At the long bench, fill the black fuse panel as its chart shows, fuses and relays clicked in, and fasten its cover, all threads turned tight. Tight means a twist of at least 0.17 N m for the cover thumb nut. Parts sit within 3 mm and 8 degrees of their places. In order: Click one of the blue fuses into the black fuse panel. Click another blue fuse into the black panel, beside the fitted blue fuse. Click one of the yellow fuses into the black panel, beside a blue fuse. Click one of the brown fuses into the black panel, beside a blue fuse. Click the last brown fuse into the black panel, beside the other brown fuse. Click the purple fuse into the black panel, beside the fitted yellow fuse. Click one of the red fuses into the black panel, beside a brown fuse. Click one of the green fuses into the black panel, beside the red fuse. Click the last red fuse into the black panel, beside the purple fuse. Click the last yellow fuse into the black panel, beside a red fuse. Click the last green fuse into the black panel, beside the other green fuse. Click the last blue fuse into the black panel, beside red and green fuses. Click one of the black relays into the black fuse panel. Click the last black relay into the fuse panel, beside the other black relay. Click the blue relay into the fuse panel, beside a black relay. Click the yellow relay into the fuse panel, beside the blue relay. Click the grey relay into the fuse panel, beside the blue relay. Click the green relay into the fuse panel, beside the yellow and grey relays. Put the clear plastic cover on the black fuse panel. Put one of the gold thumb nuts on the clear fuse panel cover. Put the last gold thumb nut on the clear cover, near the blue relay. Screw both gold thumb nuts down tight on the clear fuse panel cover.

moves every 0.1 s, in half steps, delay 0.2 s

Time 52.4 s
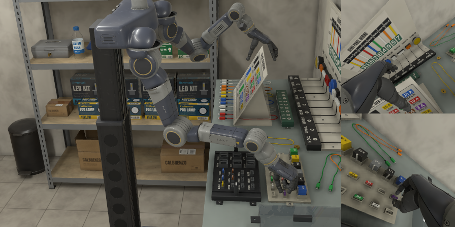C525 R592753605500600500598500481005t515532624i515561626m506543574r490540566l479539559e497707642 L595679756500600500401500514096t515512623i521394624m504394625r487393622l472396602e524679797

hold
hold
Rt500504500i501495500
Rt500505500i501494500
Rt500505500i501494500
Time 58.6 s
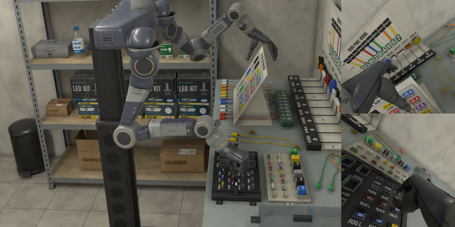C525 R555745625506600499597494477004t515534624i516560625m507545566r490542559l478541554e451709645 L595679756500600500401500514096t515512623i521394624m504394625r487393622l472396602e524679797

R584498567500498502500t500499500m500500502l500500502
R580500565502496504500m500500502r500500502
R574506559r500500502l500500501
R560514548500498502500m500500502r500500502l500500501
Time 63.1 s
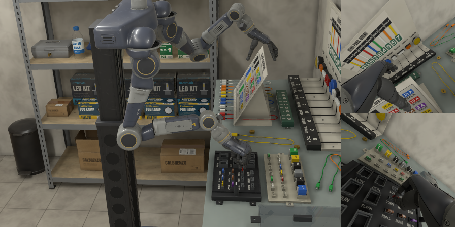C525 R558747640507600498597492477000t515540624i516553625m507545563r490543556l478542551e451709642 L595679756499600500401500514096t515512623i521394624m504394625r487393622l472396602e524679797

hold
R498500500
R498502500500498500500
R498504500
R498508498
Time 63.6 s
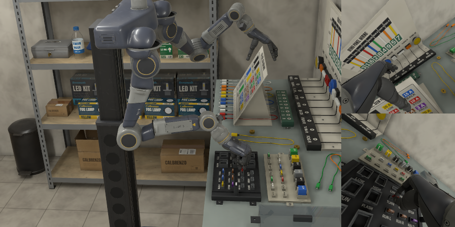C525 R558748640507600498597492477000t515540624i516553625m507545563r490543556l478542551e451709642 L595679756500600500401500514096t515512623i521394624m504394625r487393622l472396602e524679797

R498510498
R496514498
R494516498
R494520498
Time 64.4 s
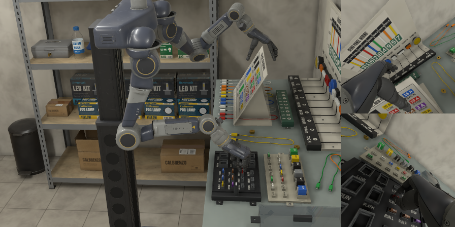C525 R558751640508600498597492478000t514540623i516554625m507545563r490543556l478542551e450709642 L595679757500600500401500514096t515512623i521394624m504394625r487393622l472396602e524679797

R494508498t504515494i503483493
R496506498t501505498i501494498
R498502498500500500500t500499500i500501500
R498496498t500498500i500502500
R498490498t500497500i500503500
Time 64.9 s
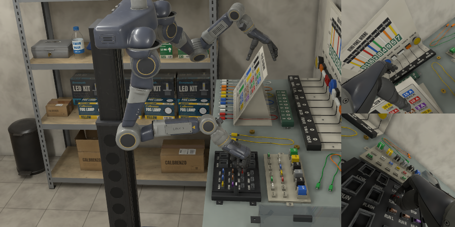C525 R558751640508600498597492478000t515540623i516554625m507545563r490543556l478542551e450709642 L595679756500600500401500514096t515512623i521394624m504394625r487393622l472396602e524679797

R500480498t500496500i499504500
R508472496502500502500t500495500i499505499m500499505r500500503l500499501
R528476487502500504500i499504500m500499504r500499504l500498505
R551482476500498504500t501498501m500499508r500498507l500499504
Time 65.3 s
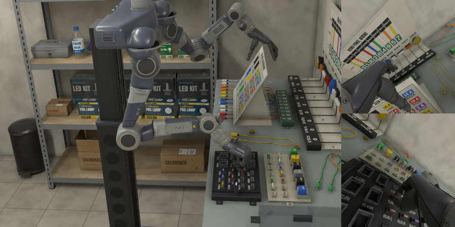C525 R558750640508600498597492478000t514537624i516556626m507545563r490543556l478542551e450709642 L595679756499600500401500514096t515512623i521394624m504394625r487393622l472396602e524679797

R575492467500498504500m499500504r500499504l500499503
R589498461502498504500m499501504r500501504l501500502
R585506463502498504500m500500502r500500502
R569514468500498504500m500500502r500500502
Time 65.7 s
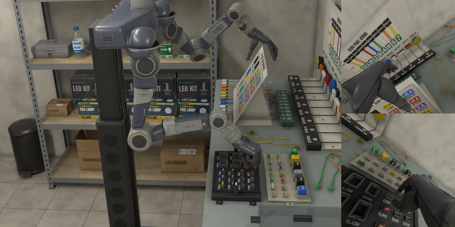C525 R569745635505600499598495478005t515532624i515561626m507544570r490541562l478540555e464712644 L595679756500600500401500514096t515512623i521394624m504394625r487393622l472396602e524679797

R541528481500498504500m500500502l500500502
R516536489m500500502r500499502
R502530496500500500500
R496518498l500500501
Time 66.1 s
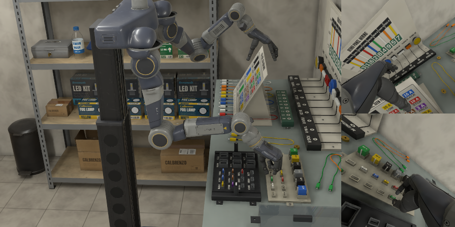C525 R584749629501600500598499480005t515533625i515561626m506544572r490541564l479540557e482711645 L595679756499600500401500514096t515512623i521394624m504394625r487393622l472396602e524679797

R496508500500500500500m500500501
R498502500
Rl501499501
hold
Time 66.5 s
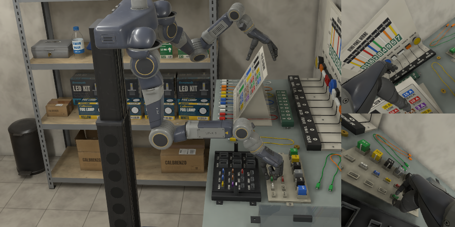C525 R584753629500600500598500480005t515532625i515561626m506544574r490540566l478540559e482711645 L595679756500600500401500514096t515512623i521394624m504394625r487393622l472396602e524679797

Rt500505500i501496500
Rt500506500i501495500
Rt500506500i501495500
Rt500506500i500495500
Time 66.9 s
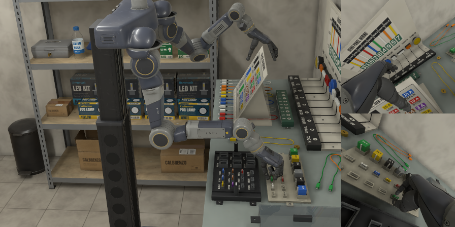C525 R585753629500600500598500480002t515534625i516560626m506544574r490540566l479539560e482711645 L595679756499600500401500514096t515512623i521394624m504394625r487393622l472396602e524679797

Rt500506500i500495500
Rt500504499i500496499
Rt501512495i502487495m500500498r500500498l500501498
Rt502520491i504480490m500500497r500500497l500500497
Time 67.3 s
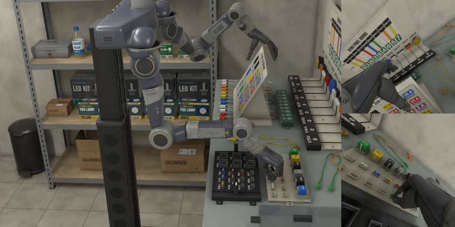C525 R585753629500600500598500480000t515539625i516556626m506544574r490540566l479539560e482711645 L595679756500600500401500514096t515512623i521394624m504394625r487393622l472396602e524679797

Rt503523489i505478489l501500497
Rt503523490i505477489m500500497r500500497l501500497
Rm500500497r500500497
Rm500500497l500500498
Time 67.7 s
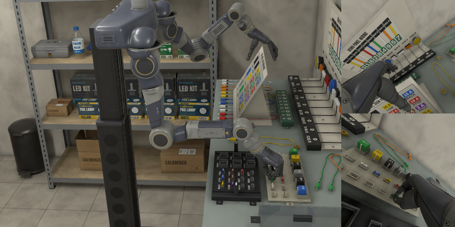C525 R585753629500600500598500480000t515541624i516555625m506544572r490540563l479539557e482711645 L595679756499600500401500514096t515512623i521394624m504394625r487393622l472396602e524679797

Rm500500497r500500497l500500498
hold
R498498498m500500497r500501497l500501498
R498492498
R498484500
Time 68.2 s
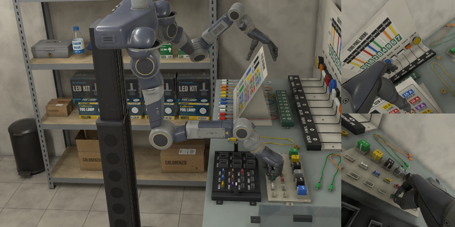C525 R585753629500600500598500480000t515541624i516555625m507544567r491540559l479539554e482711645 L595679756500600500401500514096t515512623i521394624m504394625r487393622l472396602e524679797

R498470500500500498500m500500497r499501498l500501499
R492460500500502496500
R470458499500502496500
R446466498500502496500i504477490m500501499r500501499l500501499
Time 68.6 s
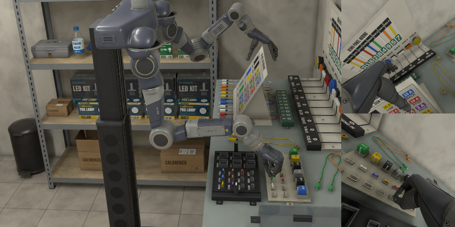C525 R585749629502600500598498480000t515541624i516554625m507544564r490541557l479541552e482711645 L595679756499600500401500514096t515512623i521394624m504394625r487393622l472396602e524679797

R424480499500502496500
R410494499500502496500
R412500499
R424504499498502498500
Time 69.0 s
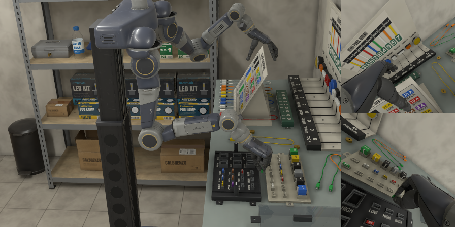C525 R572743629505600499597495478000t515541624i517554626m507545563r490542556l478542551e472712645 L595679756499600500401499514096t515512623i521394624m504394625r487393622l472396602e524679797

R446514498498502496500
R466524499500502496500
R482522499
R492516498
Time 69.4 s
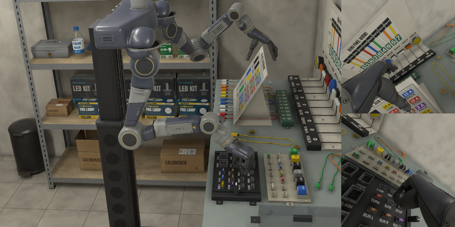C525 R558745628508600498597492477000t515541624i518554626m507545563r490542556l478542551e453710645 L595679756500600500401500514096t515512623i521394624m504394625r487393622l472396602e524679797

hold
hold
hold
R498500500500504500500
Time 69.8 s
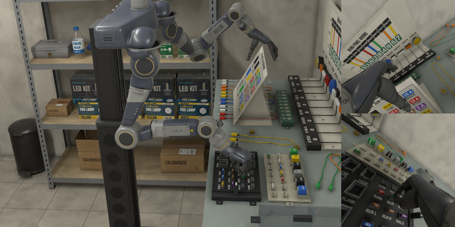C525 R556748628508600498597492477000t515541624i518554626m507545563r490542556l478542551e450709645 L595679756499600500401500514096t515512623i521394624m504394625r487393622l472396602e524679797

R498502500500506500500
R498504498500504500500
R498508498500502500500t504522491i503477489r500501500
R496512498
R494514498
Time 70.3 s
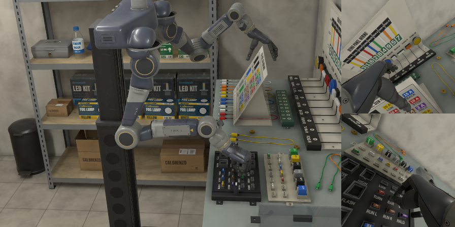C525 R556748628508600498596492474000t515541624i518554626m507545563r490542556l478542551e450709645 L595679756500600500401500514096t515512623i521394624m504394625r487393622l472396602e524679797

R494516498
R494520498
R494518498
hold
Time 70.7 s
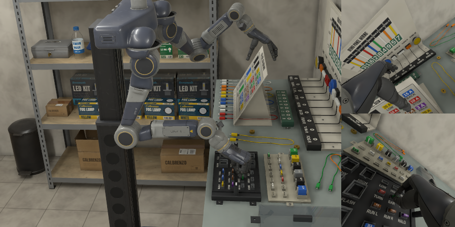C525 R556750628508600498596491474000t515541624i517554626m507545563r490543556l478542551e450709645 L595679757500600500401500514096t515512623i521394624m504394625r487393622l472396602e524679797

hold
Rt505522491
Rt504517493i503483492
R496506498t501506498i500494498
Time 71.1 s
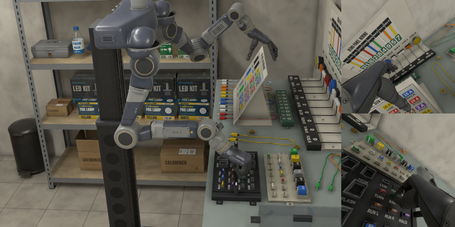C525 R556751628508600498596491474000t515541624i517554626m507545563r490543556l478542551e449709645 L595679756499600500401500514096t515512623i521394624m504394625r487393622l472396602e524679797

R498502500500500500500t499499500i499501500
R500496502t498497500i496502500
R500490500t500496500i499503500
R502480498t500496500i499504500
